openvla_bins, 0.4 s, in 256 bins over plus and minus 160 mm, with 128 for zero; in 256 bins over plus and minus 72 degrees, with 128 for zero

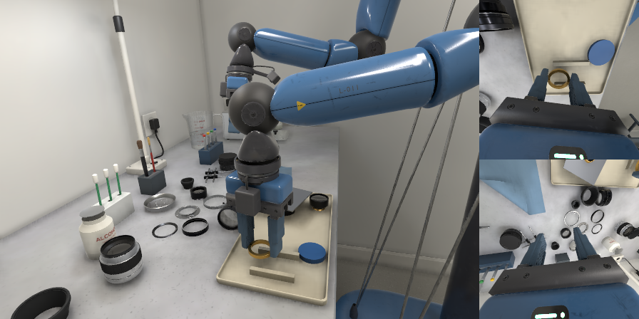R -10 -81 705, -8 99 13, -11 12 -99, 55. L 37 140 456, 7 94 33, 85 12 -51, 42. Base. Camera 330, -7 -94 -33

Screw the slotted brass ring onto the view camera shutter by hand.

183 179 119 90 151 150 45 142 95 161 125 88 114 85 128 128 128
